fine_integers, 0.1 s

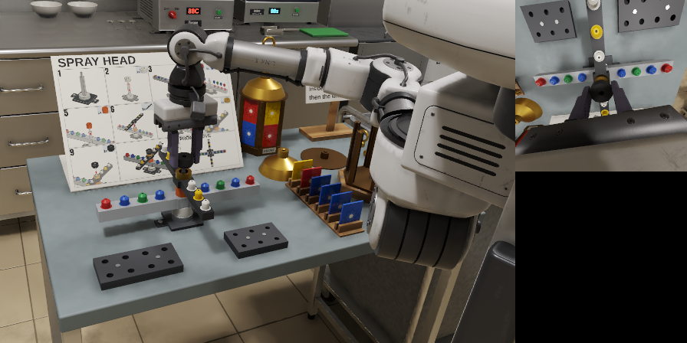R 744 -91 144, 0 1 -100, 26 97 1, 36. Base. Camera 76 507 590, 56 -69 -46, -75 -66 9
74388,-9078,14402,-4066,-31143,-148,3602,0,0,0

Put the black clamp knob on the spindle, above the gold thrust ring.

74381,-9059,13696,-4070,-31141,-155,2683,-5,0,0
